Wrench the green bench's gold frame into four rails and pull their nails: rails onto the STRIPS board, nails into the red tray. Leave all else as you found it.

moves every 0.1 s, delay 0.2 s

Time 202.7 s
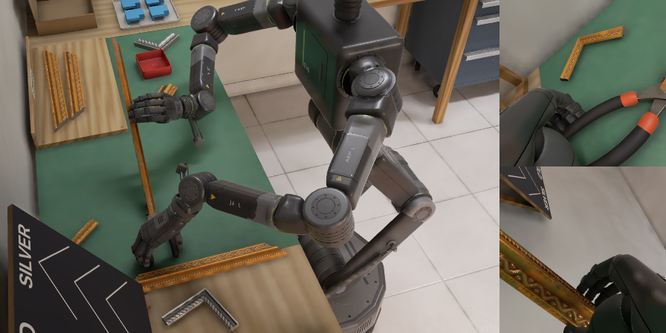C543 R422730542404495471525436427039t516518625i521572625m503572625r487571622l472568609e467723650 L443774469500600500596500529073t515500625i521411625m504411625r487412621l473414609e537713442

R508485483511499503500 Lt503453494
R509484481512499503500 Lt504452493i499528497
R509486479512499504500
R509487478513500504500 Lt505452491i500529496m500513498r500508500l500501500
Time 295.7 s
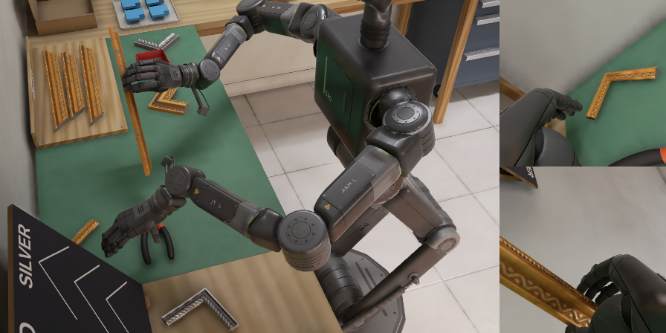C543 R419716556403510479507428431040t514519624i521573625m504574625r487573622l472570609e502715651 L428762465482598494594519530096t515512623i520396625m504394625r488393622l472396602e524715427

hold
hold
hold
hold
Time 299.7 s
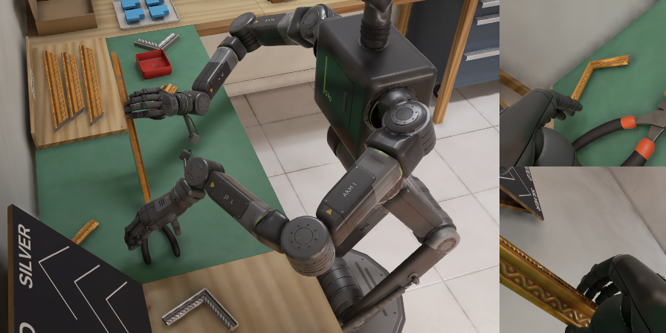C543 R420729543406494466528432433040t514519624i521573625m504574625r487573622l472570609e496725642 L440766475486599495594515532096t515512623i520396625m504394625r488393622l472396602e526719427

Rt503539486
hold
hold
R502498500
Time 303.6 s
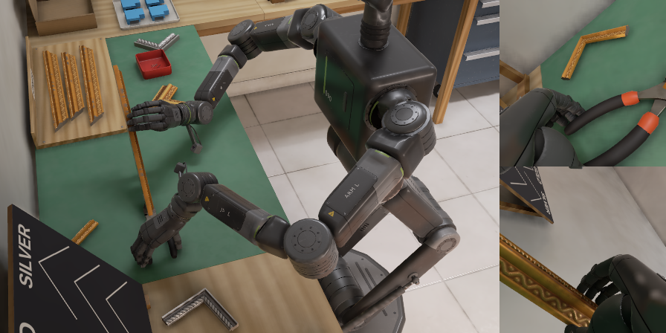C543 R421735539406497467526433431040t515519624i521573625m504574625r487573622l472570609e496729638 L443773469500600500595500532074t514495626i521406627m504405626r488404622l472404607e527719426

L500500499i499532498r500507500
Lr500507500
Lt505452488i499530499m500516499r500507500
Lt504454489i499528499m500515499
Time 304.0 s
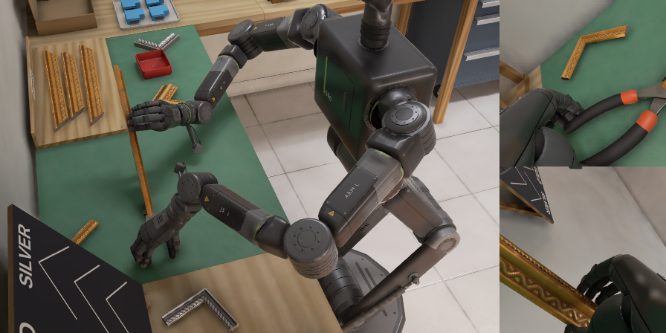C543 R421735539406497467526433431040t515519624i521573625m504574625r487573622l472570609e496729638 L443773469500600500595500532071t514493626i521407626m504406625r487407622l472406608e527719426

Lt504451487i499529498r500507500
Lt505450487i499530498m501516499
Lt505450486
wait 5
R503495495503500501500
R505490490506500503500
R506488486508500503500
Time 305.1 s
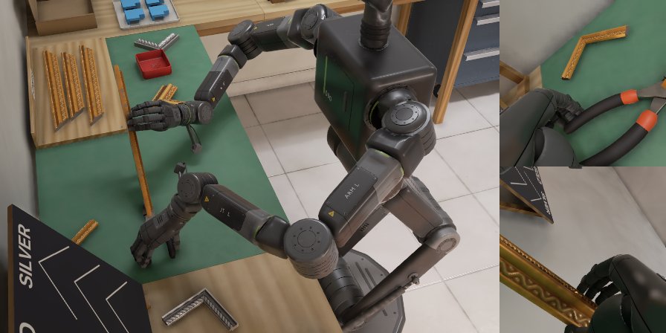C543 R421735539406497467526433431040t515519624i521573625m504573625r487573622l472570609e496729638 L443773469500600500595500532071t515493625i521407626m504407625r487407621l472406608e527719426

R506488485509500503500
R507487483510500503500
R509485481512499504500
R510485479512499504500e493496496
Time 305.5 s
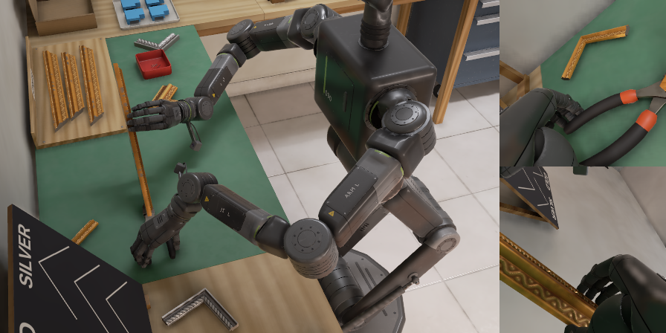C543 R422731535405496468528441424040t515519624i520573625m504573625r487572622l472570609e495729638 L443773469500600500595500532071t515493625i521407626m504407625r487407621l472406608e527719426

R510486478512499504500
R510488477513499504500 Lt505451487r501507500
R511489475513499504500
R512492473513499503500t501540486
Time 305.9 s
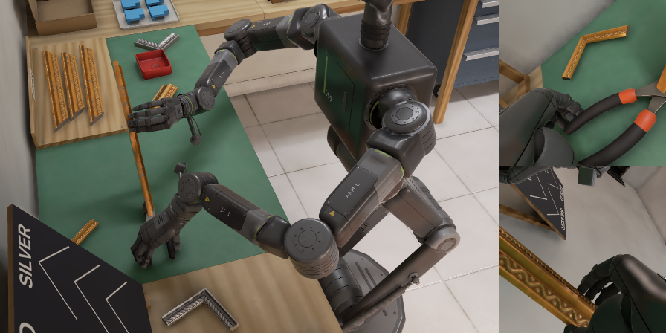C543 R425724528406496467531455416040t515518624i520573625m504573625r487571622l472570609e492727636 L443773469500600500595500532069t513492625i520408626m504407625r487408621l472406608e528719426

R512494472513498503500
R512496472514498503500
R510494474513499504500 Lt509446480i500538493m500526495r500508500l500502501
R509493477512500504500 Lt510445478i500540491m500527495r500508500l500507502
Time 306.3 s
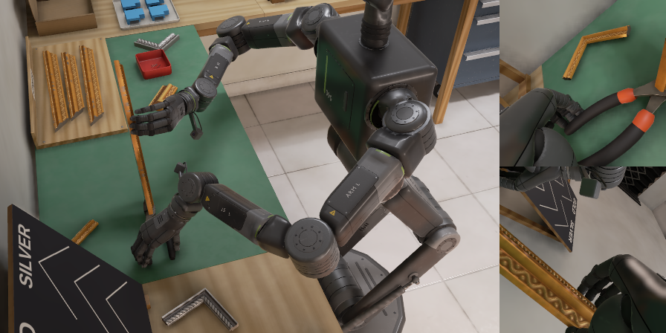C543 R428719519406496466533472410040t512517624i520572625m504572625r487569621l472570609e486722632 L443773469500600500595500532067t512490625i520408626m504408625r487408621l472406608e528719426

R509493478512500503500t508541486i500480494r500497500 Lr500508500l500512501
R511494478512500503500 Lt510444478m500523496l500511500
R511496477512500503500 Li499536493
R510497476511500503500
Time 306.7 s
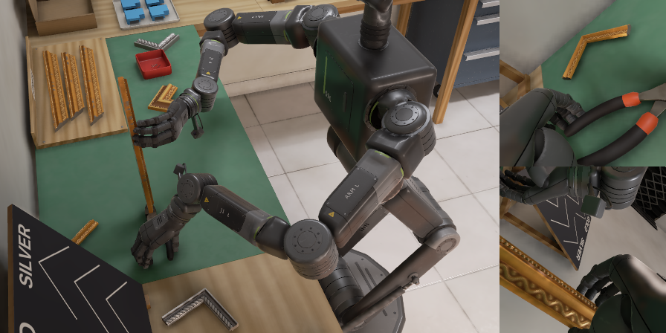C543 R431717509406497465535491407040t510518624i520572625m504573625r487571621l472570609e477711626 L442774468500600500595500532063t512490625i521412626m504412625r488412621l472415610e528719426

R510498476511501503500t509541485e484473472
R510499477511501503500e486474471
R510498477512500504500
R509499477511500504500t510541485
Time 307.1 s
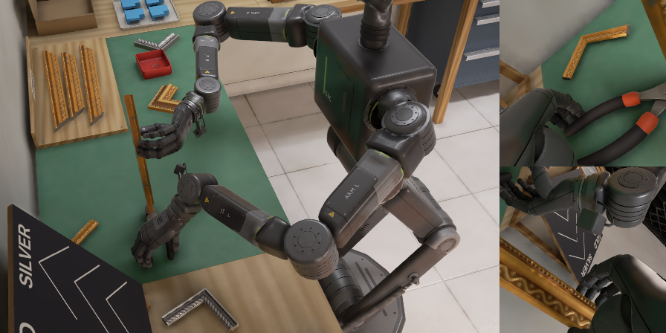C543 R435716499406498465535508407040t510518624i521572625m505573625r488571621l472570609e470701616 L442774468500600500595500532063t513490625i521412626m503412625r488412621l472421609e528719426

R508500479510501503500
R506495485507500502500t505539486i499477493r500497500
R504489493 Lt505443477m501521496r500505500
R500484503498500499500
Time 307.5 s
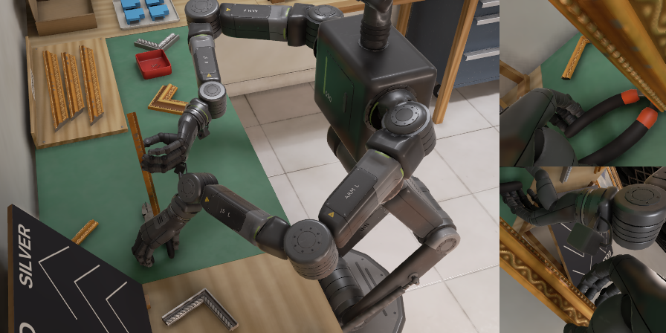C543 R438716489406498465534526409040t517519624i521575625m505573625r487569621l472570609e466692603 L443774469500600500595500532063t517490625i521412626m503413625r487414621l472421609e527719426

R498481511494500498500
R494479519491500497500 L499499500500502500500
R493479524489500496500 L496499499500505500500
R491477527487500496500t501539486i501475493r500497500 L494499498501506500500
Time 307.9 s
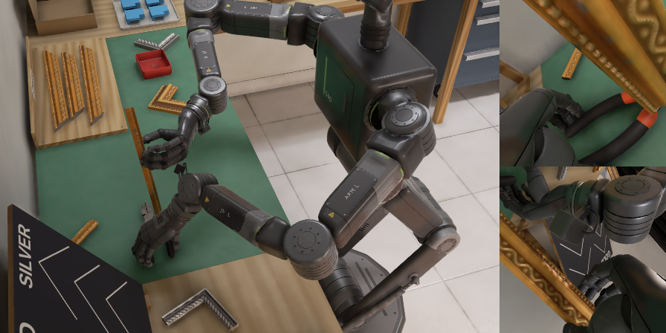C543 R438711489407499465534525409040t517519624i520575625m504573625r487569622l472570609e466688604 L443774469500600500595500532062t517490625i521412626m503413625r487414621l472421609e527719426

R492479525488500496500e510508530 L495499499501506500500t503443477r500505500
R495487516492500497500e507503518 L497499499
R499494506i499476493r499500500
hold
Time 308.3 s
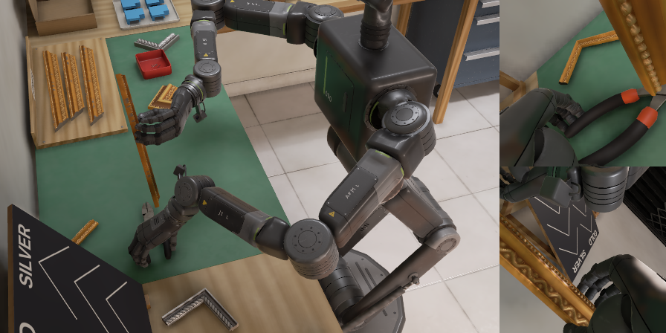C543 R435702500406498465535507407040t517519624i522575625m504573625r487568622l472570609e470692617 L441774468500600500597500525062t517490625i521412626m503413625r487415621l472421609e528718426

hold
R495499519496510494500 Lt500468494i500519499m501511499r500503500
R489499538492519488500t502538486r501499500 Lt500501500i500501500m500501500r500501500
R486499549490523485500 Li500499500m500499500r500499500l500499500
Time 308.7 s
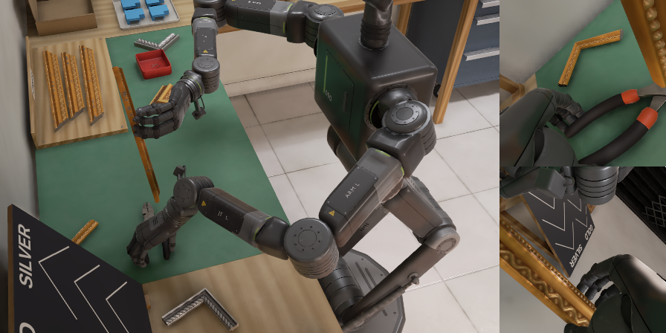C543 R434701501406498465535504407040t516519624i522575625m504574625r486569622l472570609e471692618 L440774468500600500597500524062t517490625i521412626m504413625r487415621l472421609e528718426

R485499549490523484500e509501519 L501497501t500500499i500498500m500498500r500498500l500498500
R485499548489523484500e508497515 L501490500t500499500i500498500m500497500r500497500l500497500
R484498548489524485500e508495516 L501480499500501500500t500501500i500497500m500497500r500497500l500496500
R484498548490524485500 L503475495500503500500t499507499i500491500m500492500r500492500l501492500
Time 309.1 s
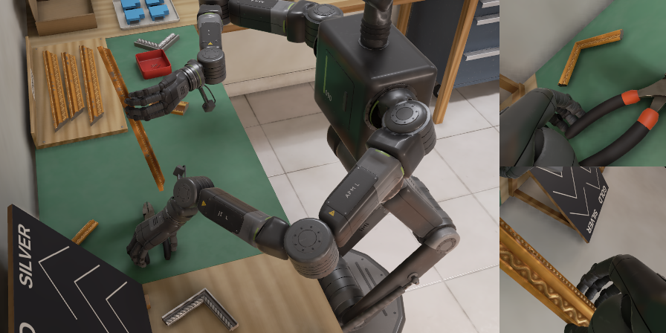C543 R428702520401515493506488401040t515519624i522575625m504574625r487569622l472570609e474693626 L440773468500600500597500524068t517494624i521410626m504412625r487414621l472420609e528718426

R485499547490523484500 L507476488500507500500t499512499i500487499m500488500r500488500l501489498
R487506541490522483500 L517485472500516499500t499513499i500489498m500486500r500488500l501488497
R490512534489521483500 L526491455500524500500t499507500m500492500r500491500
R494521522488517482500 L531494445500529500500t499502501m500498500r500497500l500495498
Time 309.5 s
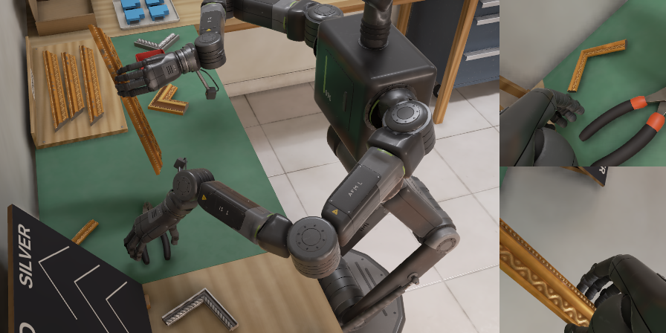C543 R422703542410538521469475408040t515519624i522575625m504574625r487569622l472570609e478692632 L441765466500600500598500519084t516501624i521400626m504403625r487405622l473410608e529714422

R498527514488513481500 L531495445501530500500m500502500r500501500l499497498
R500532510487512480500e500505500 L529495446501529500500i500502501m500504500
R500535508487511481500e500506499 L528495449500528500500i500503501
R500537508487511481500e501509500 L529495449500529500500i500504501l500499500
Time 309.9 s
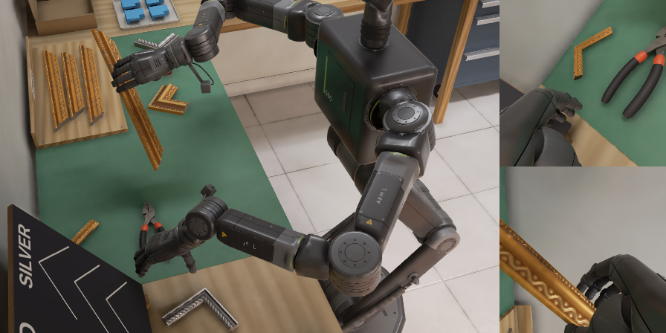C543 R419712553431564532440473424040t515519624i522575625m504574625r487569622l472570609e479694634 L453762445501600500598499481096t515508624i521395624m504396625r487397622l473401605e548709409

R500538508486511480500t502538487m500487496r500498499e502509501 L530494447500530500500i500503501
R501538508486511479500 L530495447500530500500
R501538509487511479500r500497499 L530495448500531500500i500501500
R500538509487512480500 L530495448500531500500
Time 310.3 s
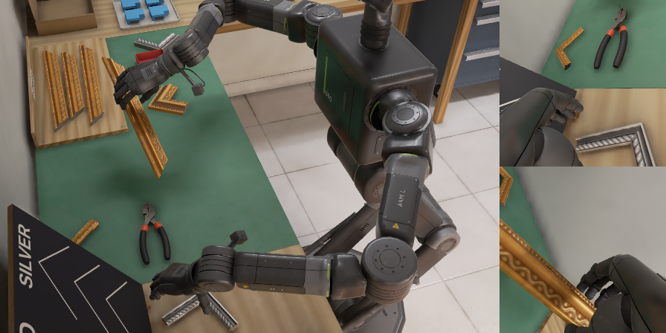C543 R420729556457586527422480441040t515519624i522574625m504574625r487569622l472570609e480697634 L464761423501600500582499443093t515507624i521398625m504399625r487398622l472399604e559706404

R500538509487512481500 L529496450500529500500e483495504
R501525506491507487500 L519496468499519500500
L508497488499508499500
R501499501499500500500
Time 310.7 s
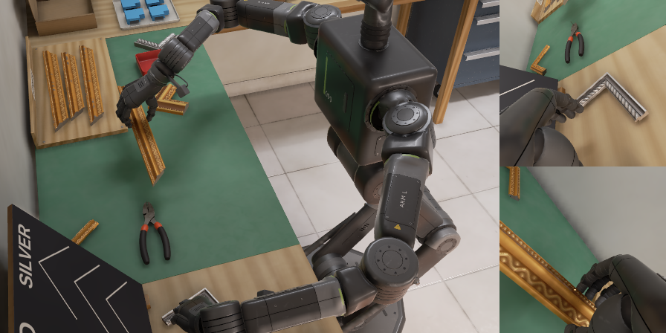C543 R421746559489598513410495458040t515519624i522574625m504574625r487569622l472570609e481702636 L476759401500600501551501414093t515507624i521400625m504399625r487398622l472400604e557706404

hold
hold
hold
R500499501
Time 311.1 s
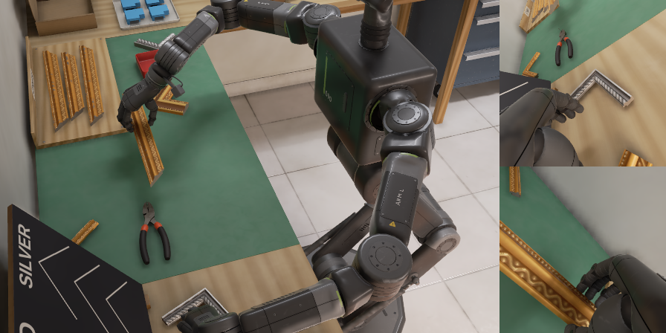C543 R421749559493599510409498460040t515519624i522574625m504573625r487569622l472570609e482702636 L478758397500600500545500411093t515507624i521400625m504399625r487398622l472400604e555705405

L500499502
hold
hold
hold
B500499500
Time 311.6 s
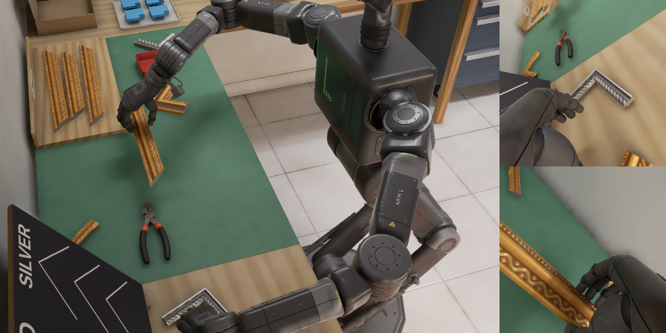C543 R421749559493599510409498459040t515519624i522574625m504573625r487569622l472570609e482702636 L478759398501600500545500411093t515507624i521400625m504399625r487398622l472400604e555705405

B501494500
B502485500
B503476500
B503467500
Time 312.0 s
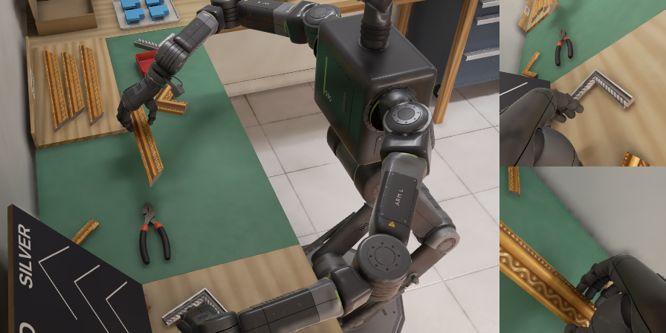C543 R421749560493599510409498459040t515519624i522574625m504573625r487569622l472570609e481702637 L477759399501600500545500411093t515507624i521400625m504399625r487398622l472400604e554705406

B504460500
B505453500
B506448500
B507444500
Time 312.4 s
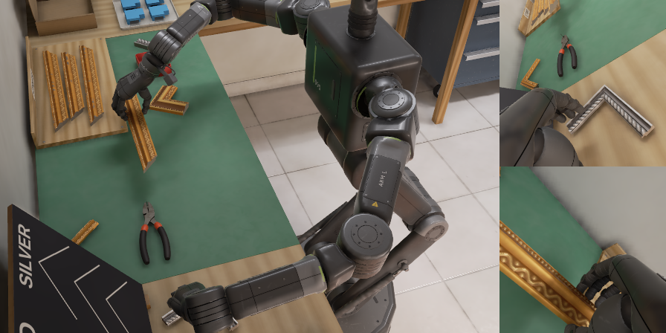C543 R414749575493599510409498460040t515519624i522574625m504573625r487569622l472570609e476702649 L471758413501600500545500411093t515507624i521400625m504399625r487398622l472400604e549705418

B507440500
B507436500
B507433500
B508433500
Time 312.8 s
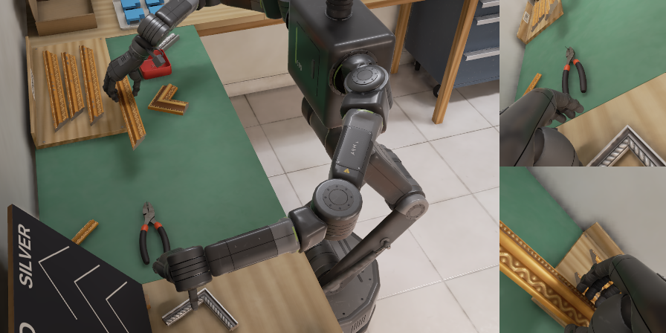C543 R404749597493599510409498459040t515519624i522574625m504573625r487569622l472570609e466702671 L460759436501600500545500411093t515507624i521400625m504399625r487398622l472400604e539705440

B508433500
B507435501
B507437501
B507440500
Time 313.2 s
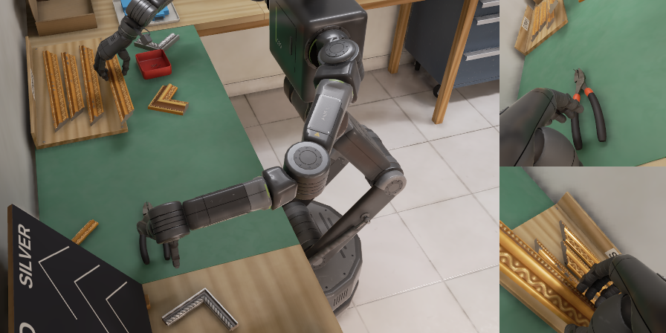C543 R391749625493599510409498459040t515519624i522574625m504573625r487569622l472570609e454702698 L448758463501600500545500411093t515507624i521400625m504399625r487398622l472400604e527705467

B506445500
B505450500
B505457500
B504464500
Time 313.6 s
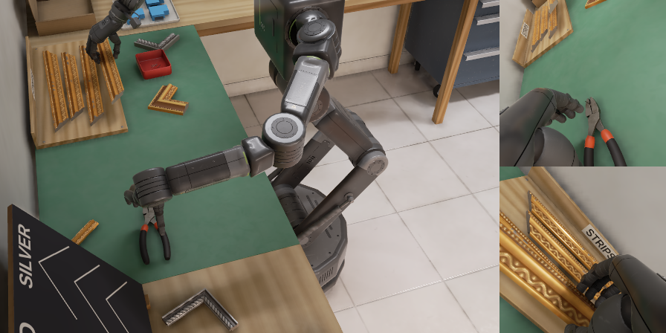C543 R381749648493599510409498459040t515519624i522574625m504573625r487569622l472570609e443702722 L438758486501600500545499411093t515507624i521400625m504399625r487398622l472400604e516705491

B503472500
B502480500
B502488500
hold
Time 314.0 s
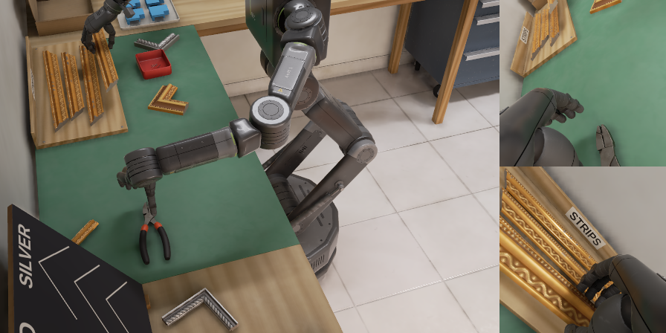C543 R375749661493599510409498459040t515519624i522574625m504573625r487569622l472570609e436702737 L432758500501600500545499411093t515507624i521400625m504399625r487398622l472400604e509705505

Rt501539487i499475493r501497500
hold
hold
hold
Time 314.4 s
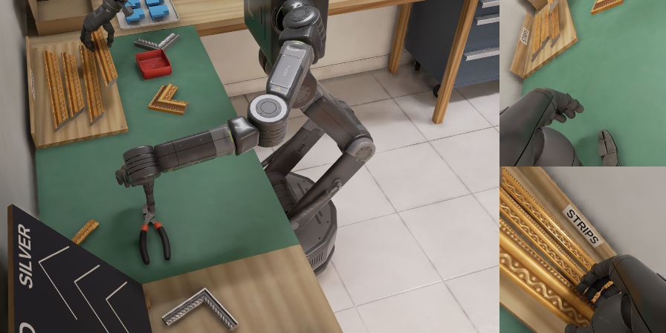C543 R374749662493599510409498459040t514519624i522574625m504573625r487569622l472570609e434702739 L431759501501600500545500411093t515507624i521400625m504399625r487398622l472400604e508705508

hold
hold
hold
Rt504539486i498477493r501496499
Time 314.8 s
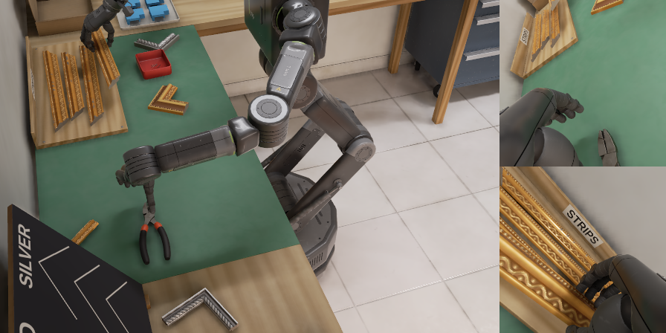C543 R374749663493599510409498459040t513519624i522574625m504573625r487569622l472570609e435702739 L431759501501600500545500411093t515507624i521400625m504399625r487398622l472400604e508705508

hold
hold
Lm500503500r500501500
Lt500501500i498498500m500518496r500510501l500503502
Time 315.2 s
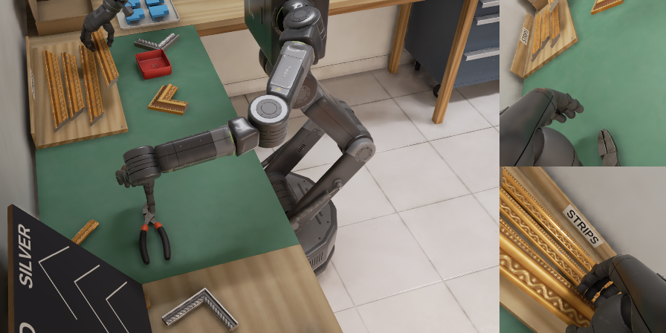C543 R374749662493599510409498459040t513519624i520574625m504573625r487569622l472570609e435702739 L431759501501600500545500411093t515507624i521400625m504399625r487398622l472400604e508705508

Lt500503499i496496499m501544481r501537491l502523505
Lt500504499i495496499m502550459r502558464l506554491
Rt505539486 Lt500504499m502533456r503545449l507556463
Ll503530452
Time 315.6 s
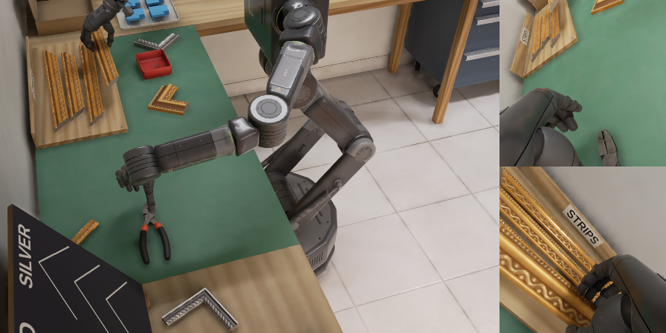C543 R374749663493599510409498459040t513519624i520574625m504573625r487569622l472570609e435702739 L431759501501600500545500411078t515509624i518396625m504435612r488428617l474417610e508705508

Lr501503483l500506468
Ll500498488
Lm500500499r500499495l501499496
Lr500499496
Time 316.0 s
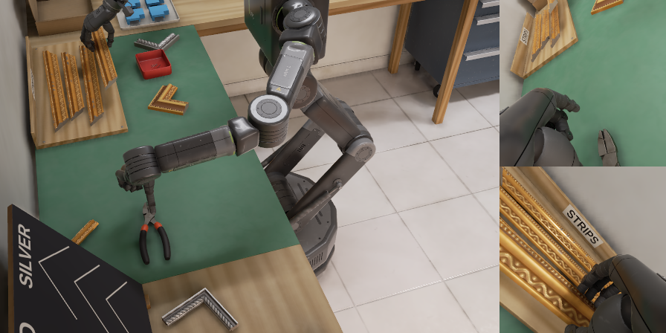C543 R374749662493599510409498459040t515519624i520574625m504573625r488568622l472570609e435702739 L431759501501600500545500411072t515512623i516395624m506456575r490461570l478461562e508705508

Lr500500498
Lr500500499
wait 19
Ri500476493r500498500
hold
hold
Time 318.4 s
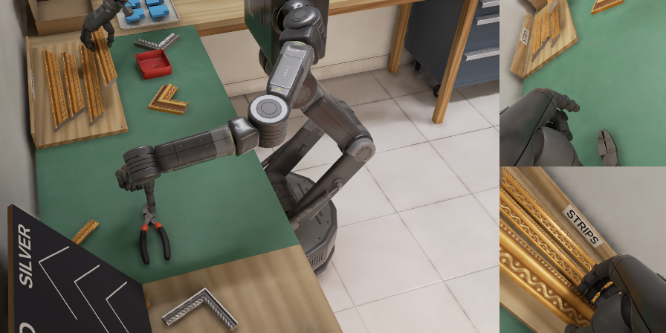C543 R374749662493599510409498459040t515519624i520574625m504573625r488568622l472570609e435702739 L431759501501600500545500411072t515512623i516395624m506456575r490460566l479461559e508705508

hold
R505512492500501500500r500499500 L501501502t500497501i499509502
R508525484499502499500 L500503503500501500500t500491502i499514502
R510532480499502499500 L500504502t500489501i500515497
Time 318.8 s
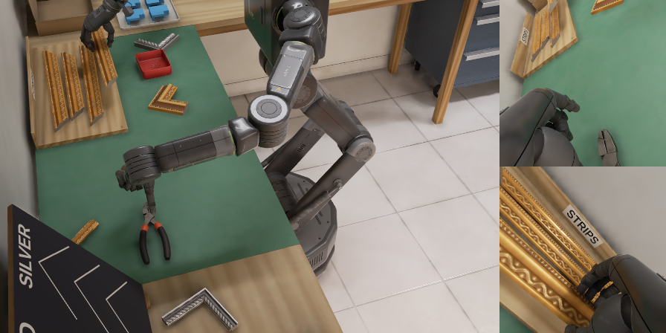C543 R374749662493599510409498459040t515519624i520574625m504573625r487568622l472570609e435702739 L431759501501600500545500411072t515512623i516395624m506456575r490460566l479461559e508705508

R509530483 L500504502500501500500t500489500i500511492
R507527490500501500500 L500504503500501501500t500491498i500510486
R503522496 L500503504500502501500t500491492i501511486
R498515499 L500503504t501488484i502510491
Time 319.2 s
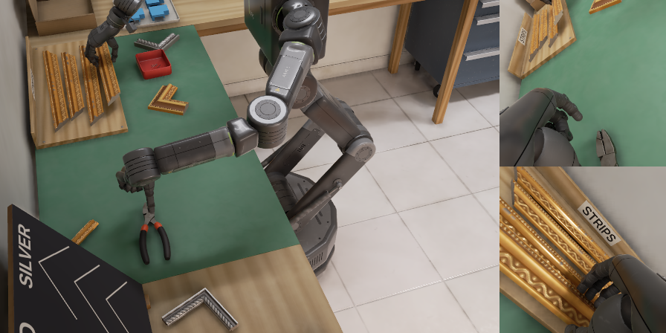C543 R377761655494599510408498462040t515519624i520574625m504573625r487568622l472570609e432709734 L431761502501600500544500410050t515500625i515414621m506456575r490460566l479461559e508706508

R495509500 L500503503t501490485i502510497
R493504499 L500504503500501500500t500489490i501510499
R493502498 L500504503t500490496i500505500
R492503498 L500504503500501500500t501490499i501505500
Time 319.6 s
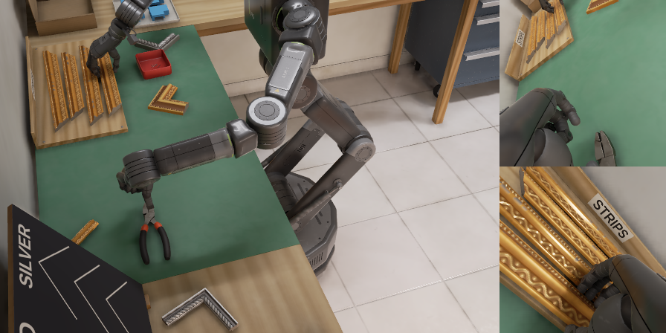C543 R377768654494599510407498462040t515519624i520574625m504573625r487568622l472570609e432712732 L430763503500600500543500410029t516486610i517427608m506456575r490460566l479461559e507707509

R492501498 L500504503499501500500t501494500i501503499
L500504503499502500500t501493498i502511495m500500498r500500498l500500499
L500504503t500502500i500501500m501500500r500500501l500501500
L500503503500501500500t500499500m500500501r500500501
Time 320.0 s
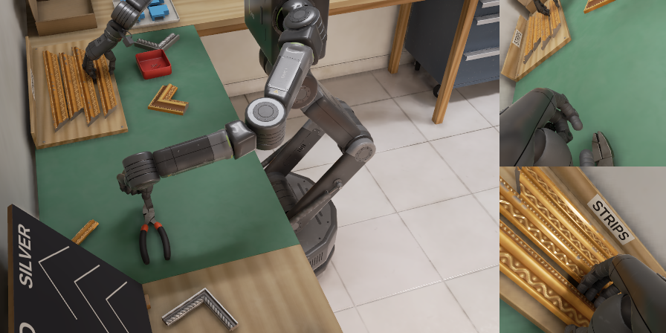C543 R373769652494599510407498462040t515519624i520574625m504573625r487568622l472570609e431713730 L430765504500600500541500409014t517474607i518435608m506456574r490460566l479461559e507708509

L500503503t500497499i500501500m500500501r500499500
Lt501486495i502512494m500500497r500500497l500499498
Lt500499500i499500500m500500499r499500500l500499500
Li499494503m500500501r500500501l500500501
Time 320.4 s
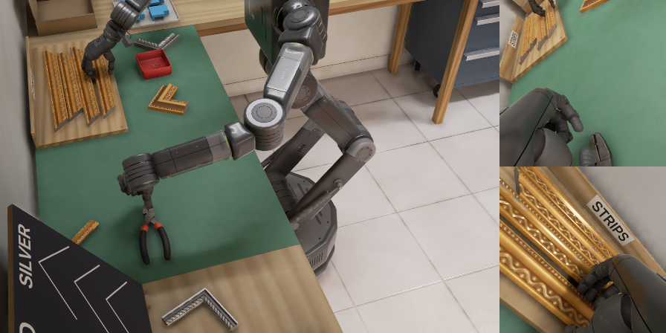C543 R373769652494599510407498462040t515519624i520574625m504573625r487568622l472570609e431713730 L430767505500600500540500408009t517471606i518437607m506456574r490460566l479461559e506709510

hold
Rt503531491i500482495m500491497
R500500501t501511498i500494499m500497499r500499500
R500499501t500499500i500501500m500501500r500501500l500501500 L500498501
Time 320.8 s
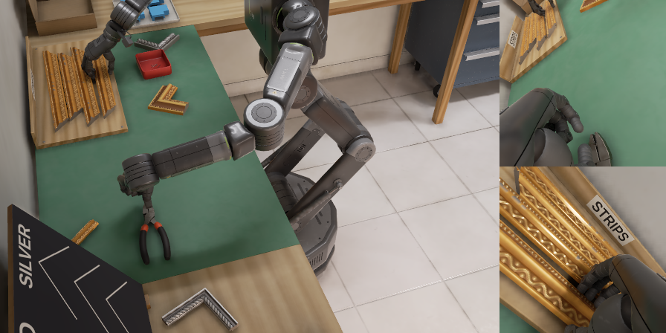C543 R373769652494599510407498462040t515519624i520574625m504573625r487568622l472570609e431713730 L430767505500600500540500408008t517470606i518437608m506456574r490460566l478461559e506709510

R501496501i500501500m500501500r500502500l500502500
R501492501t500499500i500502500m500502500r500503500l500503500e498492501
R501480502t500499500i500502500m500503500r500503500l500503500e498489502 L501498501
R501470503t500495499i500505500m500506500r500507500l500507500e499487505
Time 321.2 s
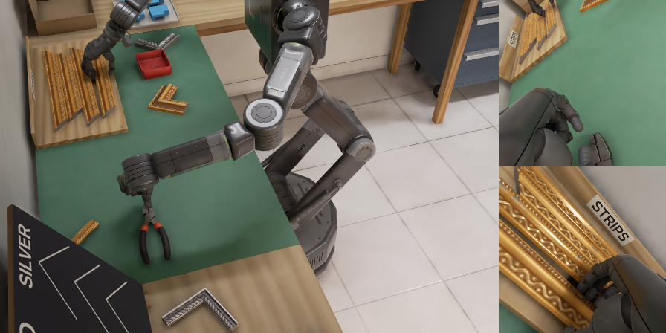C543 R373769652494599510407498462044t515516624i521576625m504574625r487569622l472571609e431713729 L430767505500600500540500408009t517470606i518436608m506456574r490460566l478461560e506709510

R500465509499498500500t500491500i500510500m500510501r500514500l500514500
R499466517499494499500t500493500i500507500m500507500
R497468529497487497500t500497500i500503500
R496469540496481495500
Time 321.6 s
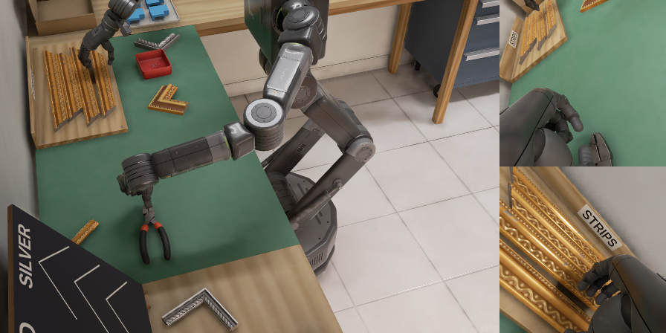C543 R373759654494599509408498461055t515511624i521582626m504581625r487578622l472581610e431707732 L430767505500600500540500408009t517470606i518436608m506456574r490460566l478461560e506709510

R494470548495478495500t500501500
R495472546495479496500
R496481530496486498500
hold
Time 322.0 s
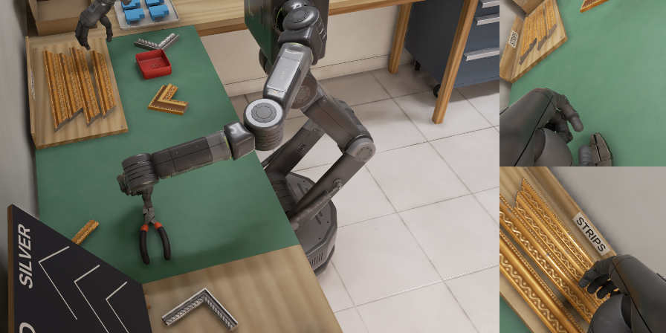C543 R371746668498600503420501440061t515509624i521585625m504585625r487585622l472587609e438700745 L430767505500600500540500408009t517470606i518436608m506456574r490460566l478461560e506709510

R501499500
hold
hold
hold
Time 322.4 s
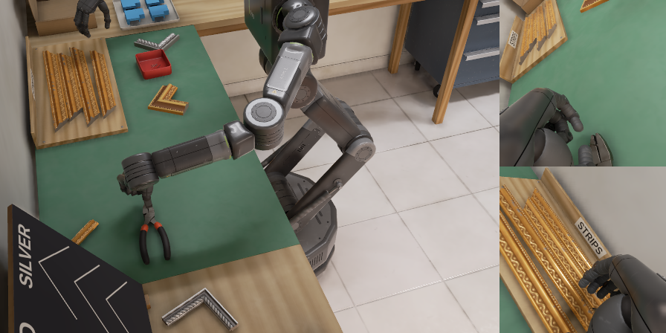C543 R370741676500600500428500431060t515509624i521585625m504585625r487585622l472587609e442699748 L430767505500600500540500408009t517470606i518436608m506456574r490460566l478461560e506709510

L502498501
R502499502 L502498501
hold
hold
